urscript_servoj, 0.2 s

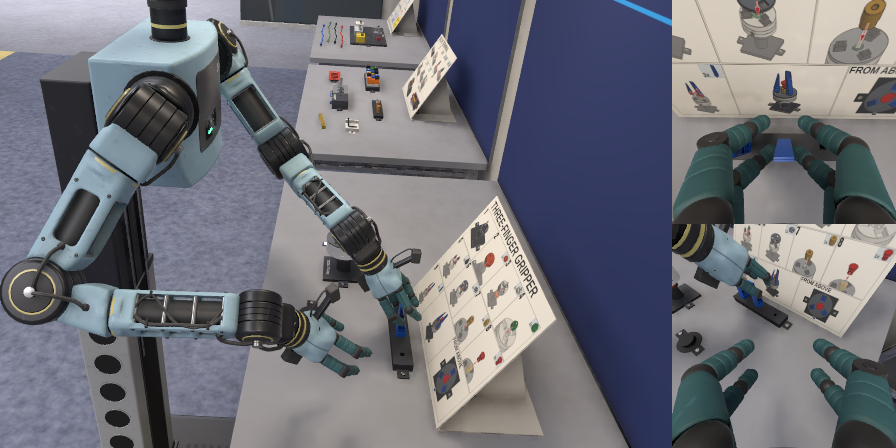R joints -38 30 17 123 68 -49 43, 388 -275 138, 62 46 -64, 60 -80 0, 60, tips 19 -38 131, 19 38 131, -19 38 131, -19 -38 131. L joints 36 -9 -67 63 -2 -71 158, 521 -91 78, 57 0 -82, 0 -100 0, 28, tips 18 22 131, 19 -22 131, -19 -15 130, -19 16 131. Torso joints 871. Base. Camera 341 -1059 837, 2 87 -50, 100 1 6
servoj([-0.6651, 0.5189, 0.2973, 2.1552, 1.1855, -0.8552, 0.7537]) # right
rq_move(117) # right
set_thumb([0.019, -0.038, 0.131]) # right
set_index([0.019, 0.038, 0.131]) # right
set_middle([-0.019, 0.038, 0.131]) # right
set_ring([-0.019, -0.038, 0.131]) # right
servoj([0.6343, -0.1486, -1.1666, 1.1010, -0.0360, -1.2461, 2.7546]) # left
rq_move(192) # left
set_thumb([0.018, 0.022, 0.131]) # left
set_index([0.019, -0.022, 0.131]) # left
set_middle([-0.019, -0.015, 0.130]) # left
set_ring([-0.019, 0.016, 0.131]) # left
set_torso([0.871])
set_base([0.000, 0.000, 0.0000])

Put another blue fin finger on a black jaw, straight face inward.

rq_move(118) # right
set_middle([-0.019, -0.002, 0.125]) # left
set_ring([-0.019, 0.002, 0.125]) # left
